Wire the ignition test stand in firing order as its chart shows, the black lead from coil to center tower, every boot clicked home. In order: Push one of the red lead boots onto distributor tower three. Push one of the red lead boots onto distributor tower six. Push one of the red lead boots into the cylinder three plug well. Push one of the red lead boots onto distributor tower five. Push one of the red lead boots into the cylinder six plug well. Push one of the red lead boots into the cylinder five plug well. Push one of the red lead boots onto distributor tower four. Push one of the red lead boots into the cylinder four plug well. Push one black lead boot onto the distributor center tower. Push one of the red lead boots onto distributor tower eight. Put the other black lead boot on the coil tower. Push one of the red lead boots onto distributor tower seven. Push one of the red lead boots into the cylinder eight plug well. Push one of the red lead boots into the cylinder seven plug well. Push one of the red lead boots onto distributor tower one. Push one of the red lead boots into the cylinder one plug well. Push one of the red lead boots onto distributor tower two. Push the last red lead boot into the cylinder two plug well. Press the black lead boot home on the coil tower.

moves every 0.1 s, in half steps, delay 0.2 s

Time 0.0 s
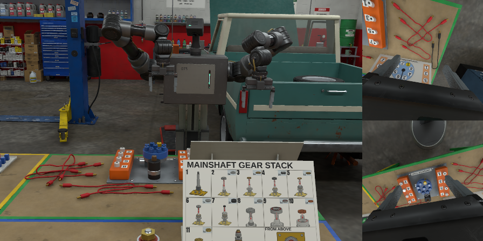C516 R479591711500600500600500501110e416514718 L586596654500600500600500501110e618524706

hold
R500496500 L500496500
R500484500e500484500 L500484500e500484500
R500468500e500468500 L500468500e500468500
R501454502e500456500 L498454501e500456500
R499446503e500452504 L499446503e497452502
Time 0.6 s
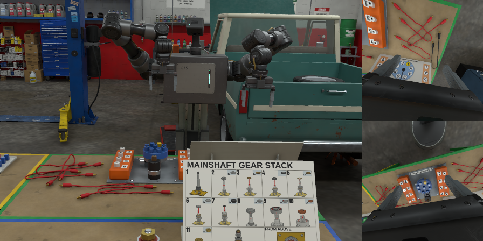C516 R479588711500600500600500501110e416510718 L586593654500600500600500501110e618521706

R499450503e499454503 L501450502e498454501
R500456500e500458500 L500456500e500456500
R499458498e500456500 L500456500e500456500
R499456498e500456500 L500456500e500456500
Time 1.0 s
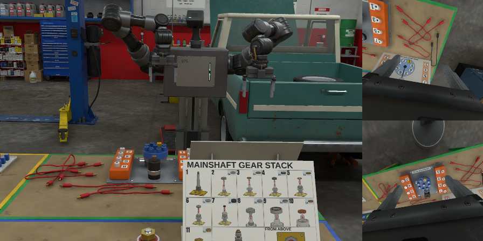C516 R479577711500600500600500501110e416500719 L586582654500600500600500501110e618511707

R501458502e500458500 L500458500e500458500
R501460502e502460499 L500460500e500460500
R500460500e502460499 L500460500e500460500
R500466500e500462496 L500468500e503464498
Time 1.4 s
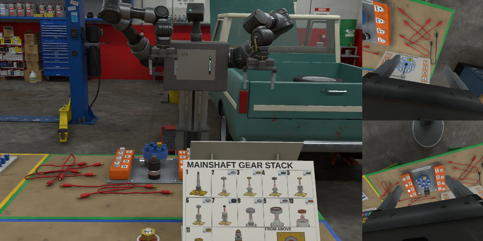C516 R479568711500600500600500501110e416491719 L586573654500600500600500501110e617502707

R500480500e500472493 L500480500e505474497
hold
hold
hold
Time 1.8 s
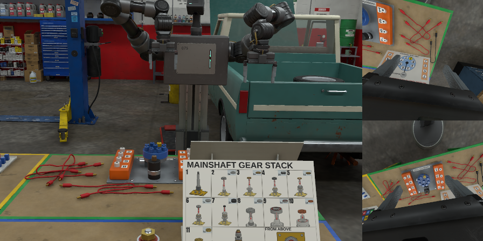C516 R479563711500600500600500501110e416486718 L586568654500600500600500501110e618496706

hold
hold
B500500499
B501500495
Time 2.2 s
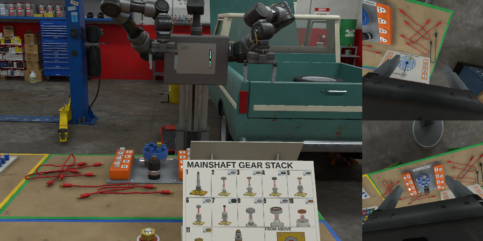C516 R479563711500600500600500501110e416486718 L586568654500600500600500501110e618496706

L500500500 B502500488
B503500482
B504500476
B505500470
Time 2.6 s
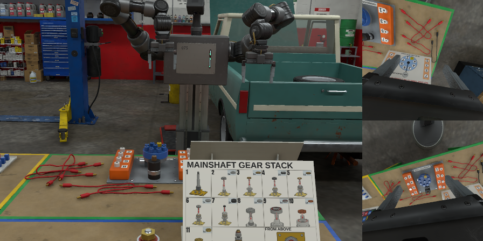C516 R477563712500600500600500498110e414486720 L582568651500600500600500498110e615496703

L496500500 B505500465
R498500501 B506500460
B507500454
R498500501 L499498498 B508500449
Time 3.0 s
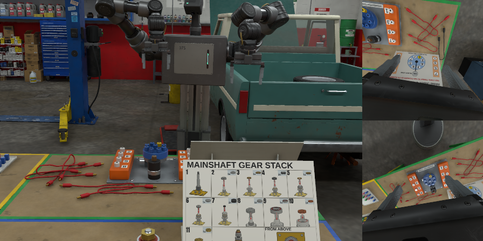C516 R467563714500600500599500487110e406486730 L566568643500600500599500487110e604496691

B509500444
B510499441
R498500501 B510499436
L497500502 B511499433
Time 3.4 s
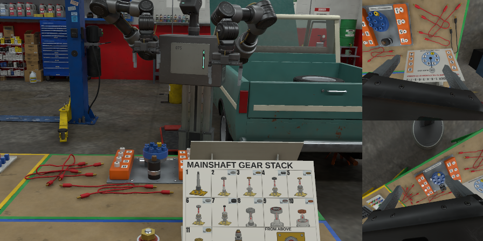C516 R454563721500600500596500471110e396486746 L539568634500600500596500470110e585496674

B511499430
B512499426
B512499423
L498498501 B513499420
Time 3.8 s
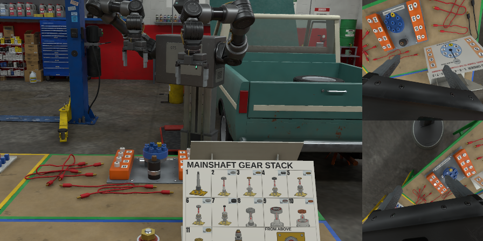C516 R438563732500600500587500451110e387486769 L502568629500600500587500451110e556496659

B513499419
B513499417
R499500503 B513499417
B514499416
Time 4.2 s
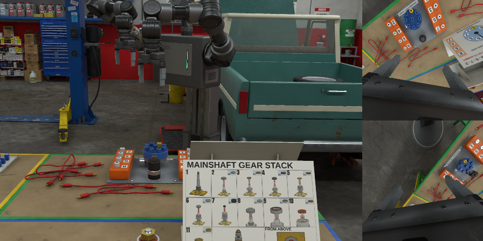C516 R424563749500600500572500431110e384486798 L460568633500600500572500431110e520496649

B514499417
B513499415
B513499417
B513499418
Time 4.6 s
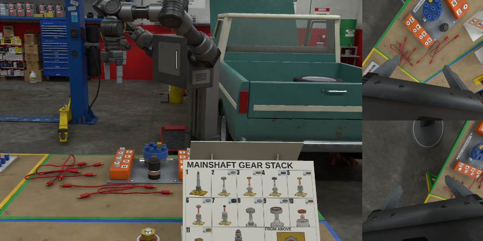C516 R414563770500600500552500415110e388486827 L419568648500600500552500414110e481496648

B513499420
B512499422
B512499424
B512499428
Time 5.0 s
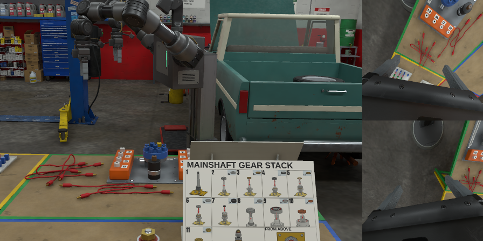C516 R409563792500600500529500404110e398486854 L385568673500600500529500404110e444496657

B512499429
B510499434
L502500499 B510499437
B509499441
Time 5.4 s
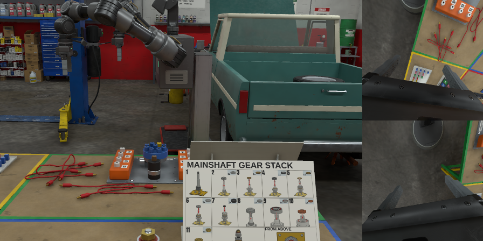C516 R410563811500600500508500400110e413486874 L360568700500600500508500400110e415496672

B509499446
B508499451
B507499456
L501500497 B506499461
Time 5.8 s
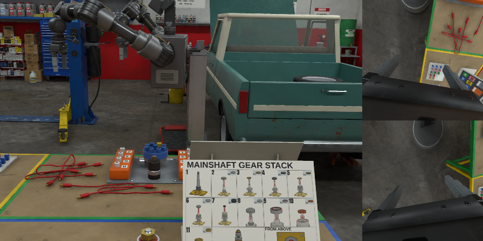C516 R414563826500600500491500400110e427486887 L346568725500600500491500400110e395496688

R501498497 B505499467
B504499473
L502498496 B504499478
B503499484
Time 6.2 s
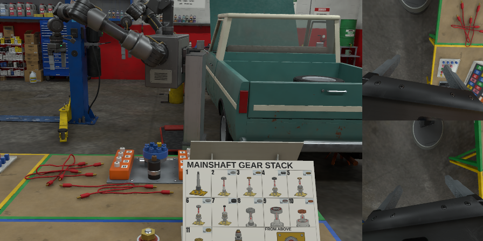C516 R417563835500600500481500402110e437486894 L339568741500600500480500402110e384496699

R499500498 L501500497 B501499490
hold
B500499501
B501499507
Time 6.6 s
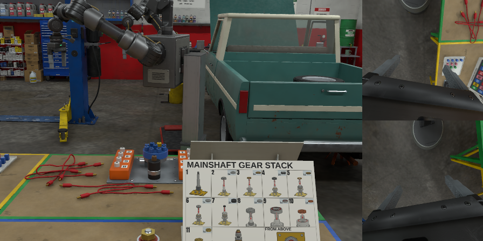C516 R418563837500600500477500403110e440486896 L337568746500600500477500403110e381496703

B501499514
B501499521
L498500497 B501499526
R500500496 L500500496 B502499531
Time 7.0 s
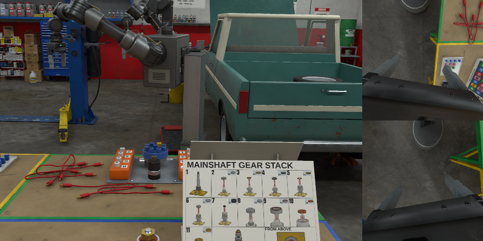C516 R416563835500600500481500402110e435486894 L338568741500600500481500402110e383496699

B503499537
B503499543
B503499547
L501500497 B503500552
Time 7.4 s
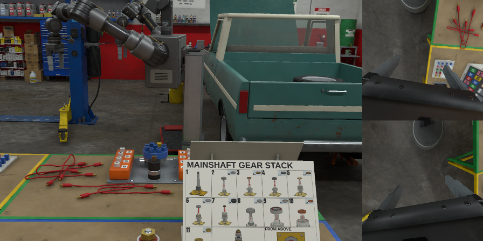C516 R409563826500600500492500400110e421486887 L342568724500600500491500400110e391496687

B504500557
B504500560
B505500565
B505500569
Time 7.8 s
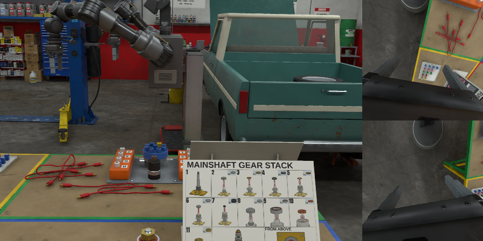C516 R400563811500600500509500400110e402486874 L352568699500600500508500400110e406496671

L502500499 B505500573
B505500577
R501498497 B505500578
B506500581
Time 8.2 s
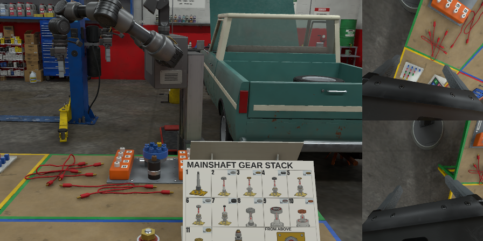C516 R393563790500600500530500405110e381486852 L370568671500600500530500405110e429496655

B506500582
B506500585
B506500587
B506500587
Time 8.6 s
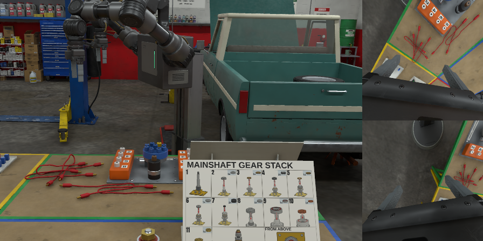C516 R390563765500600500553500415110e364486822 L397568644500600500552500415110e459496643

B506500587
B506500587
R503500501 B506500586
B506499584
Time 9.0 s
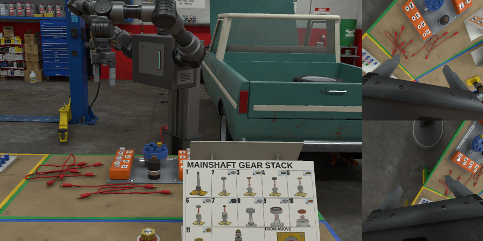C516 R394563739500600500573500432110e354486787 L432568623500600500573500431110e492496639

B506499583
B506499582
B506499580
B505499576
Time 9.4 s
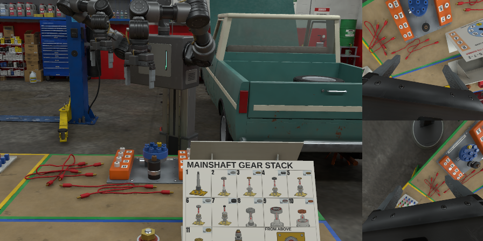C516 R404563716500600500588500452110e353486752 L470568613500600500587500451110e523496643

B505499573
B505499569
B505499566
B505499563
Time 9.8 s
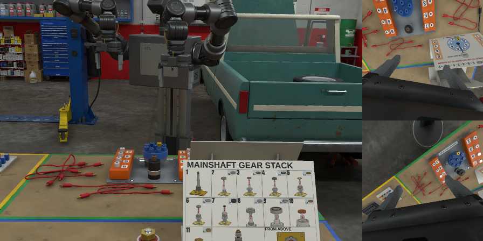C516 R417563698500600500596500472110e359486723 L504568613500600500596500472110e549496654

R498500501 B505499557
R498500501 B504499553
B504499548
L498498501 B504499541
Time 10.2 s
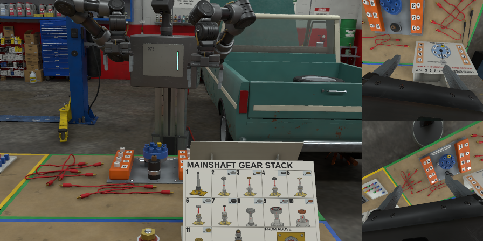C516 R430563686500600500599500489110e369486700 L531568617500600500599500489110e569496666

B503499536
R497500502 B502499531
B502499525
L498500501 B502499518
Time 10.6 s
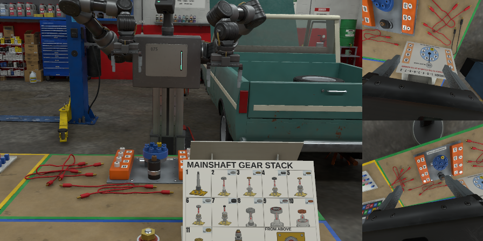C516 R440563680500600500600500501110e378486687 L548568623500600500600500500110e579496675

L497500499 B502499512
B501499507
R497500499
hold
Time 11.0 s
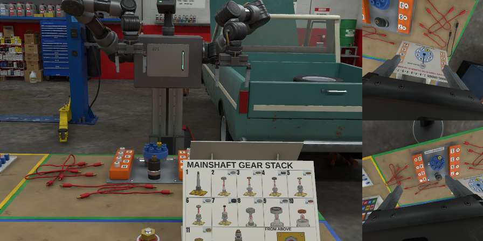C516 R444563678500600500600500505110e381486682 L554568625500600500600500505110e583496679

hold
hold
L500500500
hold
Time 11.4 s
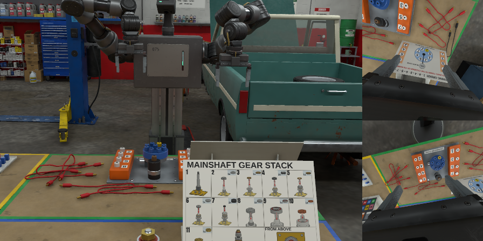C516 R444563678500600500600500505110e381486682 L553568625500600500600500505110e583496679

hold
hold
hold
L500508504500502500460 B500500500
L500520507501508502460e512502504
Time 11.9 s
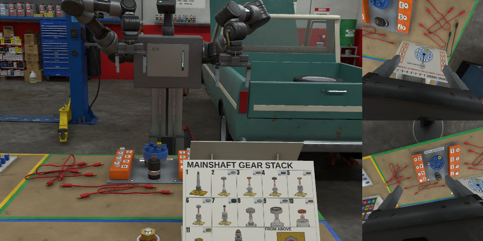C516 R444563678500600500600500505110e381486682 L553568625500600500600500505110e583496679

L502544511501524506460e525514503
L505570511502540511460
L506594513501554516460
L504608514501564521466
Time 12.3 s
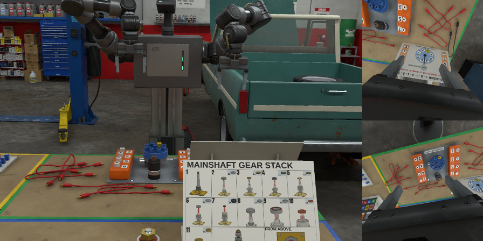C516 R443563678500600500600500505110e381486682 L553575627497600501600503492076e588500679

L503618517499568522500
L503618517495568522500e540568496
L501620516492568521500
L501618516490568522500
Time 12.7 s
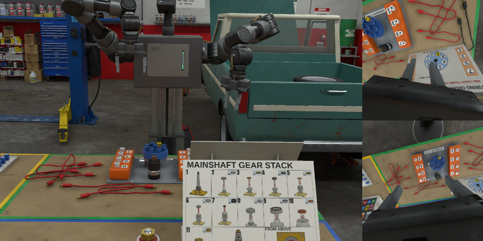C516 R444563678500600500600500505110e381486682 L554599630484599505584516448035e598515677

L502620518489566524500
L503622517485566526500
L505622516484566527500e518596498
L504620514481564526500
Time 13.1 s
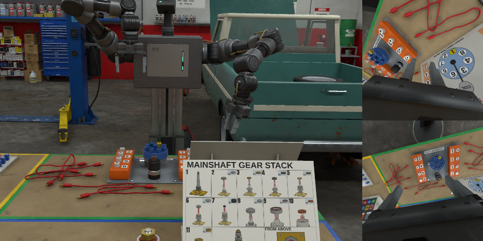C516 R443563678500600500600500505110e381486682 L554624633472595510545522413035e603532676

L503612512478562525500e506590501
L503600512478560525500e498584501
L502584511479552523500
L500570507481542519500
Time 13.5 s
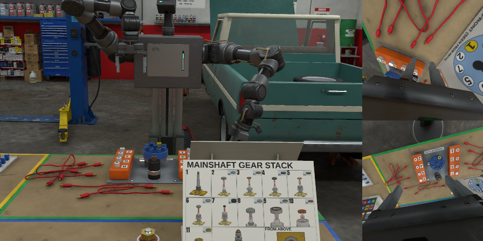C516 R444563678500600500600500505110e381486682 L555649636459590514496513401035e604551675

L499556506489526512500
L499540503494510506500e493540500
L501522502e500526504
Le503510501
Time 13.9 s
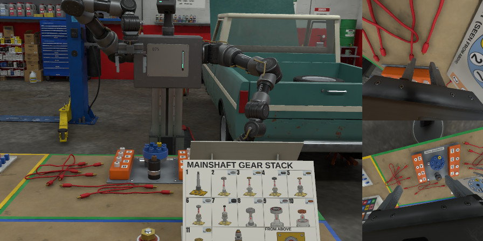C516 R444563678500600500600500505110e381486682 L555664638452586516469501405035e601561675

hold
L500498500
hold
hold
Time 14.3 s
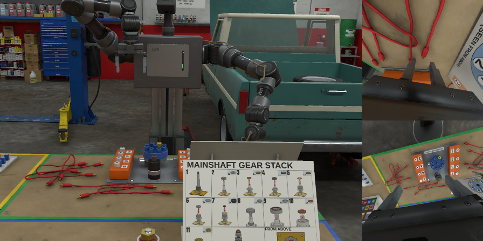C516 R444563678500600500600500505110e381486682 L555665638452586516469500405035e601562675

hold
L499514498501502502500
L499526498502504503500
L497536499
L497538499
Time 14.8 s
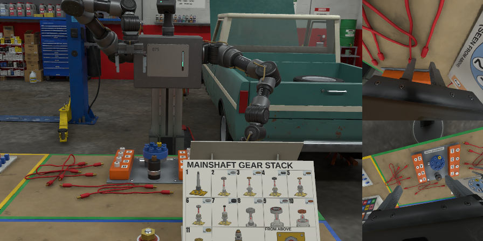C516 R444563678500600500600500505110e381486682 L555667638451586516468500405035e599565674

L498532501
L500522500498500501500
L500510500
hold
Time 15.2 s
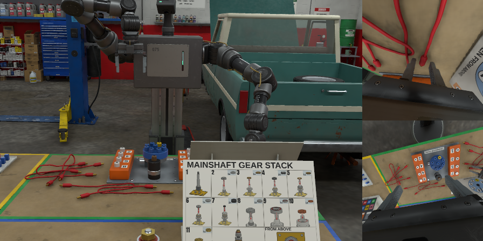C516 R444563678500600500600500505110e381486682 L555674638451585517468500405035e596570674

L500500500
L500500500500500500466
hold
L500500500
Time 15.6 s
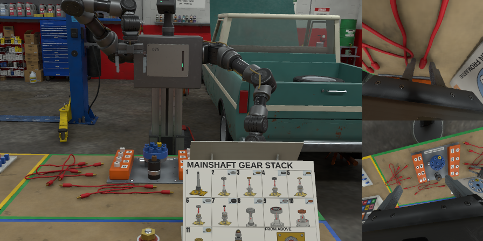C516 R444563678500600500600500505110e381486682 L555675638450585517468500405035e596571674

hold
hold
hold
L500498500
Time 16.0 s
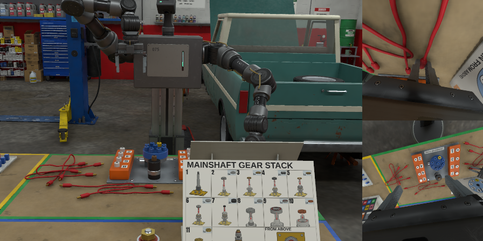C516 R444563678500600500600500505110e381486682 L555675638450585517468500405015e596571674

L500488500
L500474500
L500460500
L500454500
L501470502
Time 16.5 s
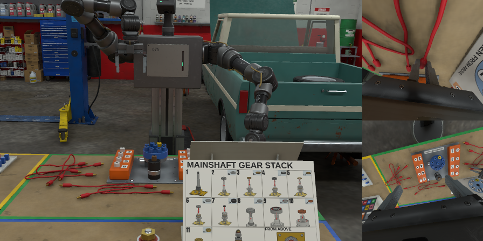C516 R444563678500600500600500505110e381486682 L555670638450585517468500405015e599567675

hold
L498500501
hold
hold
